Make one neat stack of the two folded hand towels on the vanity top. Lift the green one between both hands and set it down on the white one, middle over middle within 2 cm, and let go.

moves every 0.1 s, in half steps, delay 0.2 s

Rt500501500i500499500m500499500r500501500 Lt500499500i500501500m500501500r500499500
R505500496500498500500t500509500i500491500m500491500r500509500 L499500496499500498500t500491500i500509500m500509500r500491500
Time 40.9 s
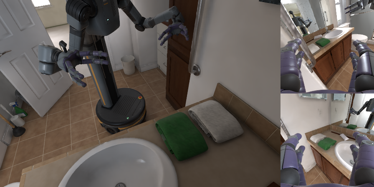C543 R442584388591515461461501408151t522413676i522587676m478587676r478413676e364625504 L546603493471513405409527532151t522588676i522412676m478412676r478588676e491619631

R509500491503496500500t500512500i500488500m500488500r500512500 L497500490499498496500t500488500i500512500m500512500r500488500
R519502479507490500500t500511500i500489500m500489500r500511500 L494500478499498491500t500489500i500511500m500511500r500489500
R531506465512484499500t500508499i500490499m500490499r500510499 L488500467497496485500t500492500i500511500m500511500r500489500
R546506451514480499500t500505500i500489500m500489500r500511500 L485500449496494478500t500495500i500511500m500511500r500489500
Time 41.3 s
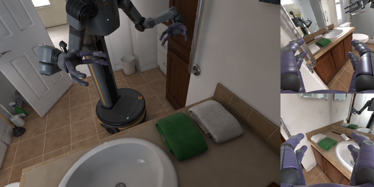C543 R445584385593517467466505406131t522425676i522575676m478575676r478425676e363625499 L545603490473513405410532530131t522575676i522425676m478425676r478575676e491620629

R561506441517476500500t500505500i500489500m500489500r500511500 L481500437496492474500t500495500i500511500m500511500r500489500
R572506433518474501500t500506500i500488500m500488500r500512500 L479498426496492471500t500494500i500511500m500511500r500489500
R580506429518474504500t500508500i500489500m500489500r500511500 L479498421499492468500t500493500i500511500m500511500r500489500
R584506432516476505500t500508500i500489500m500489500r500511500 L478494419502492469500t500492500i500511500m500511500r500489500
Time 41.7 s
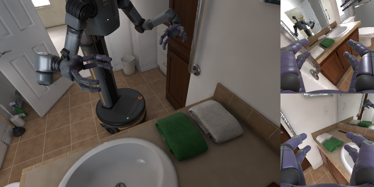C543 R457586374597519485482516403113t522431676i522563676m478563676r478437676e362623472 L541603477479515403416548525114t522569676i522436676m478436676r478564676e491622624

R586506435515480507500t500508500i500488500m500488500r500512500 L478494419503492470500t500492500i500512500m500512500r500488500
R588504438515484507500t500509500i500488500m500488500r500512500 L478490419504492472500t500491500i500512500m500512500r500488500
R591502441513486508500t500509500i500488500m500488500r500512500 L478488419507492472500t500491500i500511500m500511500r500489500
R592502443511488509500t500509500i500488500m500488500r500512500 L479484421510494473500t500491500i500505500m500505500r500495500
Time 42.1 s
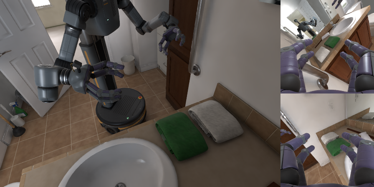C543 R479587359597525507499529404086t522443676i522548676m478548676r478452676e369614444 L536601457489522403429567523087t522558676i522452676m478452676r478548676e494623613

R593502444510492510500t500509500i500495500m500495500r500505500 L481482420513496473500t500491500i500504500m500504500r500496500
R592500450508496511500t500511500i500495500m500495500r500505500e563450427 L482482421514496475500t500490500
R590498454507498510500t500512500e563448437 L485482425514496478500t500497500i500509499m500509499r500491499
R585498460505500511500t500502500i500494499m500494499r500506499e554444446 L485480432515498479500t500498500i500501500m500501500r500499500
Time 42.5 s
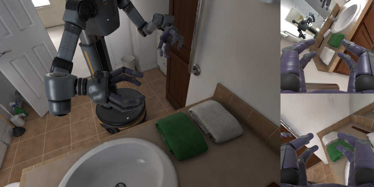C543 R499588347594531516504536407065t522455676i522539676m478539676r478460676e382601424 L533598439497532405443577528070t522546676i522457676m478457676r478543676e499621597

R576496465503504510500t500511497i500480495m500480495r500520495e550450456 L485480439514500482500t500494499i500508499m500508499r500492499
R571496468503506508500t500503499i500497499m500497499r500503499 L487482445514500485500t500497499i500497500m500497500r500503500
R569496472504506509500t500514498i500487497m500487497r500513497 L490480448514502485500t500498500i500497500m500497500r500503500
R569494472503508510500t500499502i500511503m500511503r500489503 L491480447515504487500
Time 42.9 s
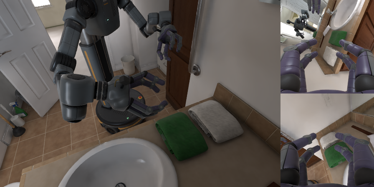C543 R514588339591538516500540408045t522464674i522528674m478528674r478472674e395590414 L530594426502542409453581536062t522542675i522461676m478461676r478539676e504616581

R569494472500508510500i500509502m500509502r500491502 L491480447515504487500
R572494473501510509500 L490476448517504485500
R574490473503512510500 L490474448518504487500
R573488471501514512500t500499500e580462494 L491474447518506487500
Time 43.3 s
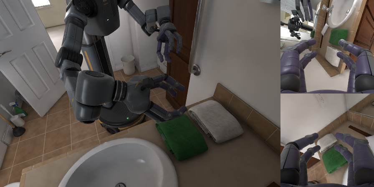C543 R527587332589544513492542409053t522464676i522536676m478536676r478464676e409582409 L528591416504551414462580546066t522543676i522458676m478458676r478542676e509606567

R572488473499514513500e584462500 L491476447518508487500
R570488474499514513500 L491474450519508489500
R566486472500516510500 L490476453519508489500
R557484473500516510500 L491478457517508490500
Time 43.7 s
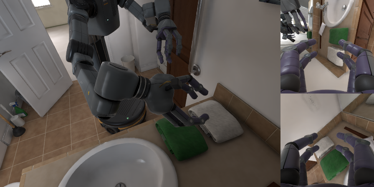C543 R541585325586552505480542411056t522463676i522537676m478537676r478463676e427572409 L526586404504562422472576559066t522543676i522457676m478457676r478542676e511592552

R548486477499514508500 L490482465514508492500
R535488487498510507500 L494486478508506494500
R522492494498506504500 L496492488505502496500e503470488
R513494498
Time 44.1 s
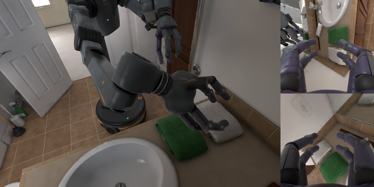C543 R550583319582557496468540414056t522463676i522537676m478537676r478463676e438559410 L524583396504571429481570569067t522543676i522457676m478457676r478542676e510580542

L500498500
hold
hold
hold
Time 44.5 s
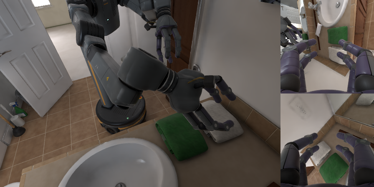C543 R551582318582557496468540414056t522463676i522537676m478537676r478463676e440556410 L524582396505571430481570569067t522543676i522457676m478457676r478542676e511578541

hold
R501496504
hold
hold
hold
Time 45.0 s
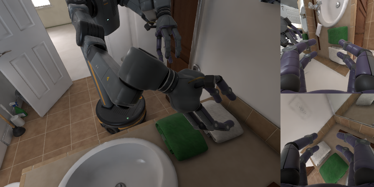C543 R551582319582557496467540414056t522463676i522537676m478537676r478463676e440557410 L524582396505571430481570569067t522543676i522457676m478457676r478542676e511578541

R501502502 L501502502
R501510502e500512500 L501510502e500510500
R501520502e500524500 L498520501e500522500
R500530500e500534500 L500530500e500532500
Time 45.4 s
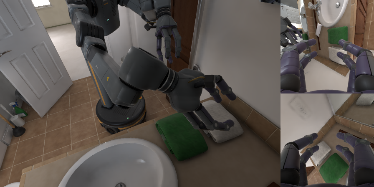C543 R551583319582557496468540414056t522463676i522537676m478537676r478463676e440558410 L524583396505571430481570569067t522543676i522457676m478457676r478542676e511579541

R500538500e500540500 L500538500e500538500
R500546500e500544500 L500546500e498544501
R500550500e500546500 L500550500e500546503
R498548501e500546500 L501548502e501546502
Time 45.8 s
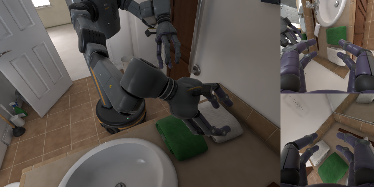C543 R551592319582557496468540414056t522463676i522537676m478537676r478463676e440566410 L524592396505571430481570569067t522543676i522457676m478457676r478542676e511587541

R500544503e499546498 L501546502e500546500
R501542502e500544500 L498542501e500544500
R500544500e500544500 L498544501e500544500
R500544500e500544500 L501544502e500544500
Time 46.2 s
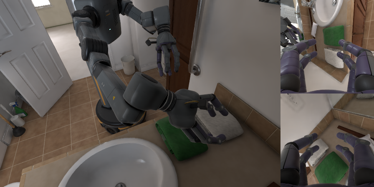C543 R551604319582557496468540414056t522463676i522537676m478537676r478463676e440576410 L524603396505571430481570569067t522543676i522457676m478457676r478542676e511597542

R498544501e500544500 L501544502e500544500
R501540502e500542500 L500540500e500540500
R501538502e500542500 L500540500e500540500
R498540501e500542500 L500542503e500542500
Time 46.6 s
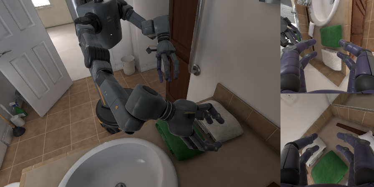C543 R551612319582557496468540414056t522463676i522537676m478537676r478463676e440586410 L524612396505571430481570569067t522543676i522457676m478457676r478542676e511607542

R498540501e500540500 L498538501e500540500
R500538500e500538500 L500538500e499540498
R500538500e500540500 L500540500e499540498
R501536502e500540500 L501536502e500538500
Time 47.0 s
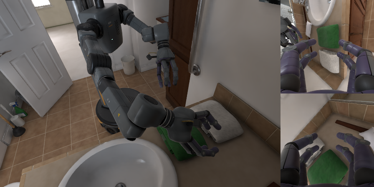C543 R551621319582557496468540414056t522463676i522537676m478537676r478463676e440595410 L524621396505571430481570569067t522543676i522457676m478457676r478542676e511616542

R501538502e500540500 L498538501e500538500
R498536501e500538500 L498538501e500538500
R498534501e499536498 L500534500e500536500
R500536500e500536500 L501534502e500538500
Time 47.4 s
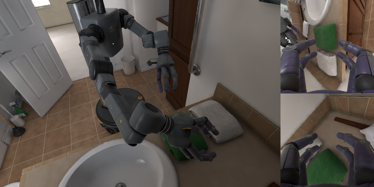C543 R551630319582557496468540414056t522463676i522537676m478537676r478463676e440604410 L524630396505571430481570569067t522543676i522457676m478457676r478542676e511624542

R500538500e500538500 L501538502e500540500
R501536502e500540500 L500536500e500538500
R500528500e500536500 L500530500e500534497
R501520502e500526500 L498520501e500526497
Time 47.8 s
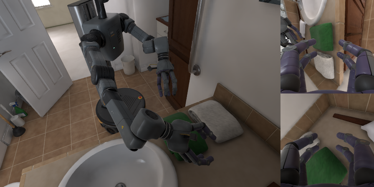C543 R551639319582557496467540414056t522463676i522537676m478537676r478463676e440612410 L524638396505571430481570569067t522543676i522457676m478457676r478542676e511632542

R498510501e500514500 L500510503e502514499
R498502501
hold
hold
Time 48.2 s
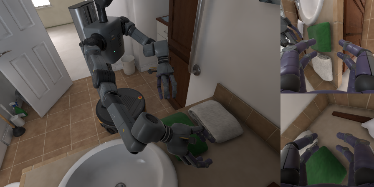C543 R551640319582557496468540414056t522463676i522537676m478537676r478463676e440616410 L524640396505571430481570569067t522543676i522457676m478457676r478542676e511636541

L500502500
hold
R500502500
R501508502
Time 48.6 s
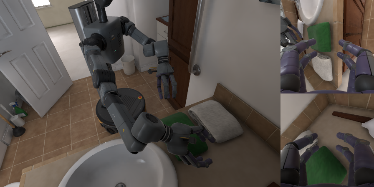C543 R551641319582557496468540414056t522463676i522537676m478537676r478463676e440616410 L524641396505571430481570569067t522543676i522457676m478457676r478542676e511636541

R501518502
R501530502
R501538502
R501538502
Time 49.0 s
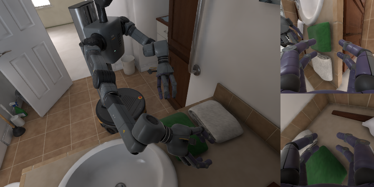C543 R551645319582557496467540414056t522463676i522537676m478537676r478463676e440617411 L524640396505571430481570569067t522543676i522457676m478457676r478542676e511636541

R497532510
R491520521
R485514533
R484512539
